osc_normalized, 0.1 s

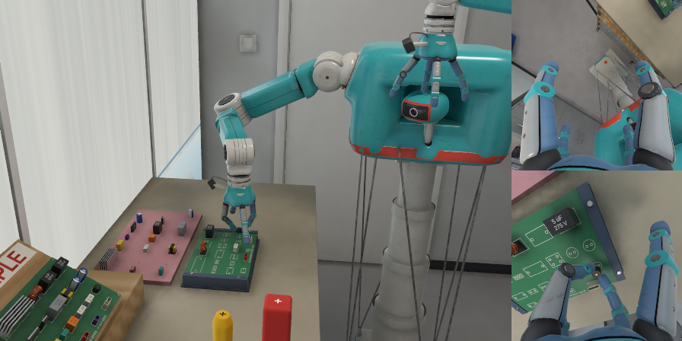R 289 -482 908, -1 1 -100, -43 90 1, 11, tips 0 -13 123, 89 0 115, 0 12 123, -87 0 116. L 350 -56 1304, 0 0 -100, 0 -100 0, 126, tips 0 73 123, 73 0 123, 0 -73 123, -73 0 123. Base. Camera 1424 -225 1512, -92 -17 -35, -19 98 2

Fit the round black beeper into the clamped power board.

[0.000, 0.000, 0.000, 0.000, 0.000, 0.000, 1.00, 0.000, 0.000, 0.000, 0.000, 0.000, 0.000, 0.000, 0.000, 0.000, 0.000, 0.000, 0.000, 0.000, 0.000, 0.000, 0.000, 0.000, 0.000, -1.00, 0.000, 0.000, 0.000, 0.000, 0.000, 0.000, 0.000, 0.000, 0.000, 0.000, 0.000, 0.000, 0.000, 0.000, 0.000]
